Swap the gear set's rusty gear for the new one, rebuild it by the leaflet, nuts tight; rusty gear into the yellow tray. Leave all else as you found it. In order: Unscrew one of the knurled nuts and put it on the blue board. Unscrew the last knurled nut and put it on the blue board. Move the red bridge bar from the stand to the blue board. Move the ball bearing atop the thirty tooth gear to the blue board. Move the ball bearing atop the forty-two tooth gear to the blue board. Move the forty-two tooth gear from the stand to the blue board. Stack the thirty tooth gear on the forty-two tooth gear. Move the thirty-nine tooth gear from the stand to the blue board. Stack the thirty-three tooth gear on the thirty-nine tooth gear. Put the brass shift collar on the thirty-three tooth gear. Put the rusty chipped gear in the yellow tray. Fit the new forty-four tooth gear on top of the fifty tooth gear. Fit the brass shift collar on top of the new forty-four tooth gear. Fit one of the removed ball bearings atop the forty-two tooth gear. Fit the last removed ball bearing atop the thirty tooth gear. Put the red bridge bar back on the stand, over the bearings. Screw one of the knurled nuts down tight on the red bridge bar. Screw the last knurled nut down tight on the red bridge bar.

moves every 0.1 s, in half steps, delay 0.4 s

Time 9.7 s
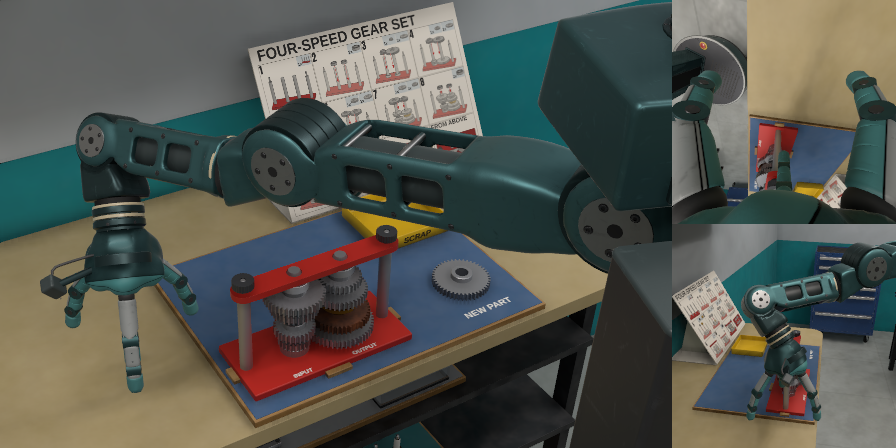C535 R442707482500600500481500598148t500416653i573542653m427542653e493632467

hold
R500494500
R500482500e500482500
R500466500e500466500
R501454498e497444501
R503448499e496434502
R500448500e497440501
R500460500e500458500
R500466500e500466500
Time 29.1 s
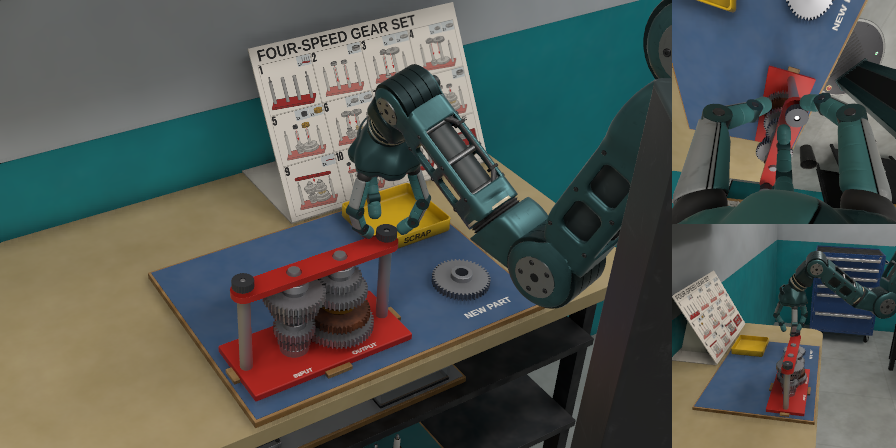C535 R522702540498600500526500403039t500473652i523513652m474515653e568675482

R472498477500504500500m503498499
R440502492499506499500t500502500
R426502492497504500500t500506499
R452502508499504499500t500509498m499500500
R495498533500504500500t500504499i501501500
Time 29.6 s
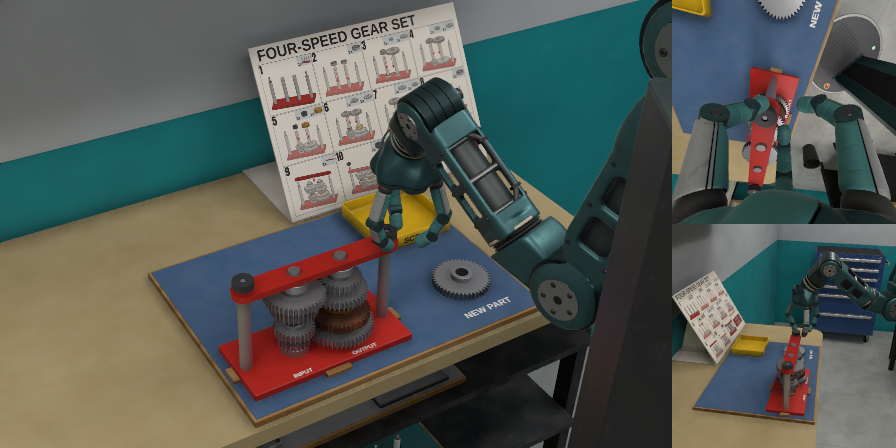C535 R526702530500600501521501402040t500468653i523513652m477513652e572678476

R524496554501504501500t500501500
R534496566503506503500t500499500
R534500534500506503500i493496498
R533504484500504500500t500499500
R534502450500504497500
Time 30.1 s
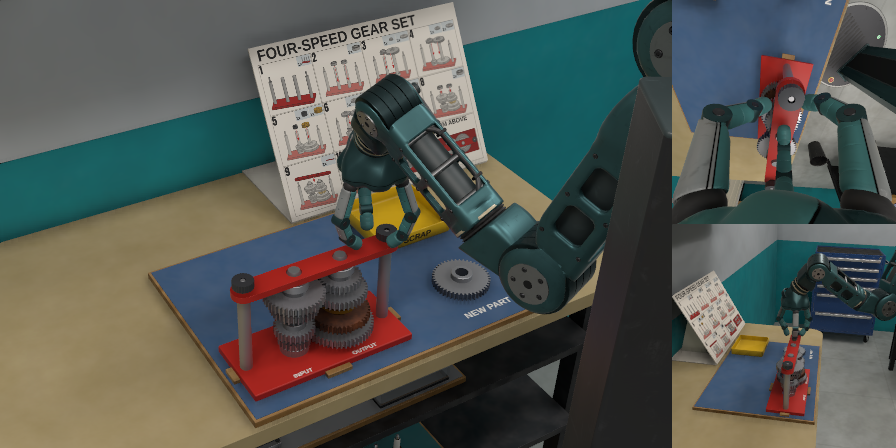C535 R518702534501600500517500401042t500474652i530517654m476514652e566675481

R537502439500506497500
R508500456501506499500i500500501m507496499
R468498482500504500500
R439500499497504500500m501499500
R425502502497504500500
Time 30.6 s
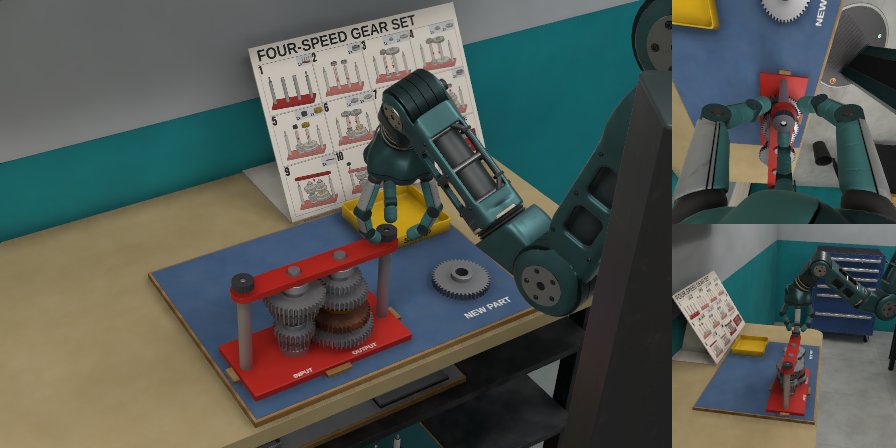C535 R527702532500600500511500401039t500473652i523513652m474515653e572678476

R455502514499504499500t500508498
R499498534500504500500
R531496549501504501500t500501500
R540496563503504503500t500499500i496498498
R525500550500504503500i493496497
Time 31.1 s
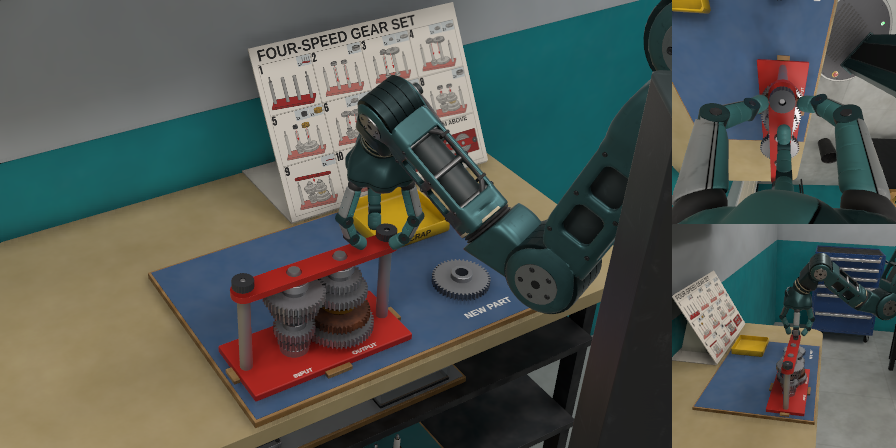C535 R516702532501600499506499400038t500472652i524514653m477513652e565675479

R505504524
Ri499499500
hold
hold
hold
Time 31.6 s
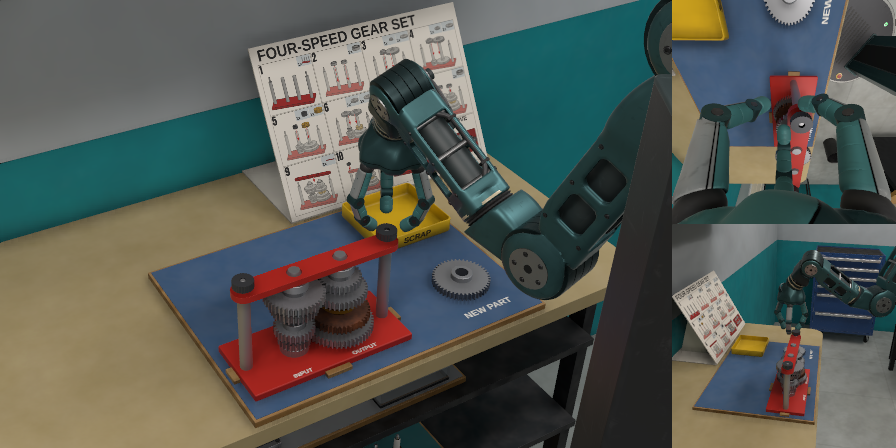C535 R523702542499600499502499400037t500473652i523513652m477513652e565674484

R506500503
R504500504
hold
R500500497
R500500494
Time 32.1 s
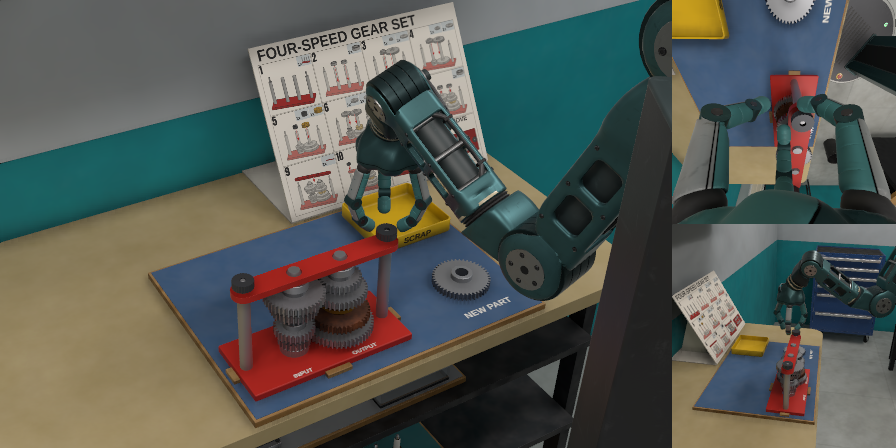C535 R522702541500600500502500400037t500473652i523513652m477513652e565674483

hold
R505500494
R519500476500502500500
R528500458500504500500
R534502442500506497500
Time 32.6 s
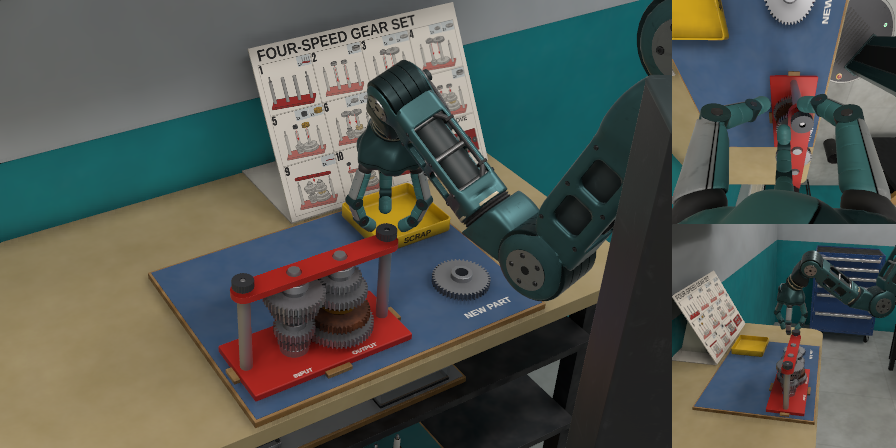C535 R522702541500600500502500400037t500473652i523513652m477513652e566674483

R530500443500506497500
R494498468500506500500m507496498
R454500494m502499499
R432502506499504499500
R431502511499504501500
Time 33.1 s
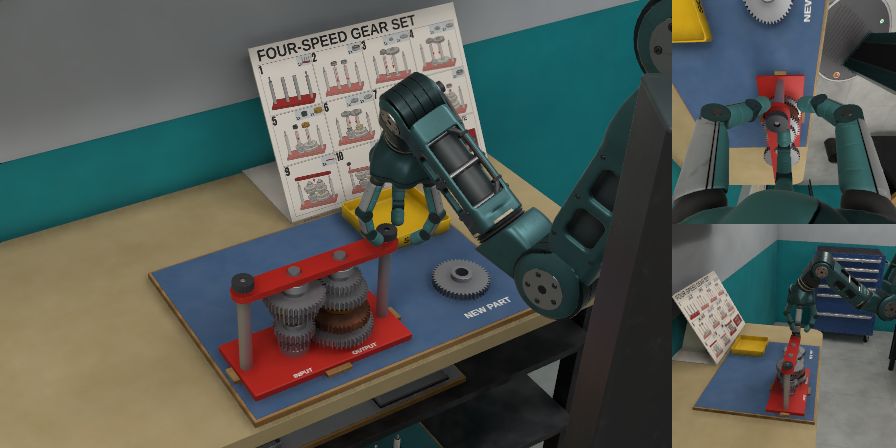C535 R528702530500600501498501400039t500473652i523513652m475515653e571677476

R471502523499504499500t500508499m499500501
R515498537500504500500
R539496549501506501500t500501500
R548496549501506501500t500499500
R537500510499506501500i494497498
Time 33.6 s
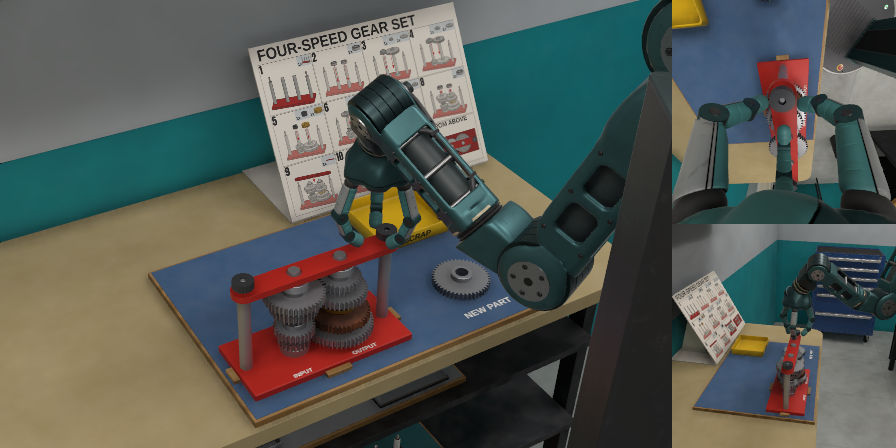C535 R517702533501600500493500400038t500472652i524514653m477514652e563675480

R525504466500506500500i498499499
R524504438500504497500m504498499
R521502435500504497500i501500500m508495498
R491498465500504500500m509495497
R457498496500506500500m503498499
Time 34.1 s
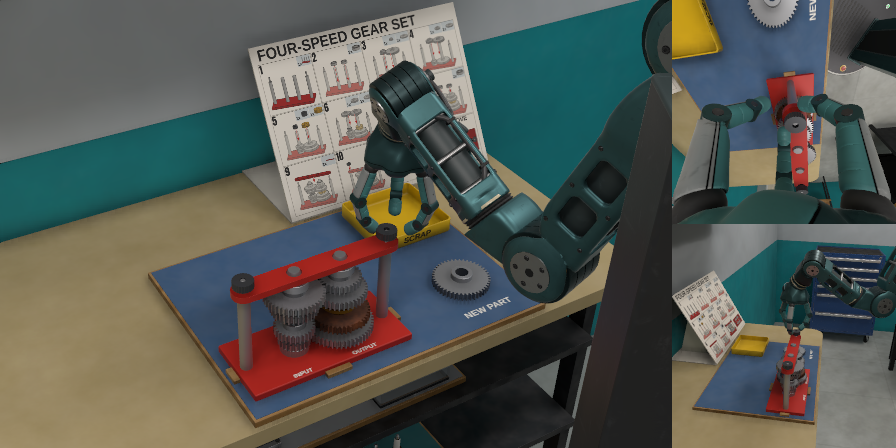C535 R525701537499600500487500401043t500473653i523513652m470517654e567675481

R437502516499506499500m499500500
R432502522499504501500
R470502527t500508498
R517498535500504500500t500504499
R545496543501506501500t500501500
